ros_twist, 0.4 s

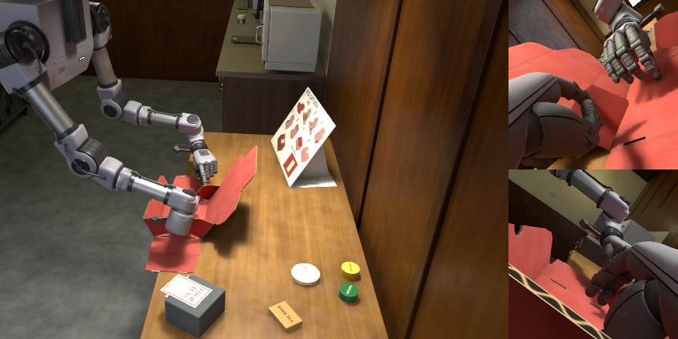R 425 -4 813, -15 57 -81, -10 81 58, 51, tips 12 14 122, 23 80 126, 5 80 125, -14 81 122, -35 81 109. L 454 163 823, 26 -42 -87, -47 73 -50, 0, tips 33 -78 95, 26 -110 122, 5 -40 64, -11 -37 58, -27 -36 55. Base. Camera 878 -1340 1763, -14 86 -49, 98 18 5

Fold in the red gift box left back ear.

right_twist: {linear: {x: 0.000, y: 0.000, z: 0.000}, angular: {x: 0.00, y: 0.00, z: 0.00}}
right_gripper: {position: 0.062}
right_thumb: {thumb_x: 0.005, thumb_y: 0.007, thumb_z: -0.001}
right_index: {index_x: 0.000, index_y: 0.000, index_z: 0.000}
right_middle: {middle_x: 0.000, middle_y: 0.000, middle_z: 0.000}
right_ring: {ring_x: 0.000, ring_y: 0.000, ring_z: 0.000}
right_little: {little_x: 0.000, little_y: 0.000, little_z: 0.000}
left_twist: {linear: {x: 0.047, y: -0.063, z: -0.045}, angular: {x: 0.00, y: -0.01, z: 0.44}}
left_gripper: {position: 0.000}
left_thumb: {thumb_x: 0.000, thumb_y: 0.000, thumb_z: 0.000}
left_index: {index_x: 0.000, index_y: -0.002, index_z: -0.001}
left_middle: {middle_x: 0.000, middle_y: 0.000, middle_z: 0.000}
left_ring: {ring_x: 0.000, ring_y: 0.000, ring_z: 0.000}
left_little: {little_x: 0.000, little_y: 0.000, little_z: 0.000}
cmd_vel: {linear: {x: 0.000, y: 0.000}, angular: {z: 0.000}}
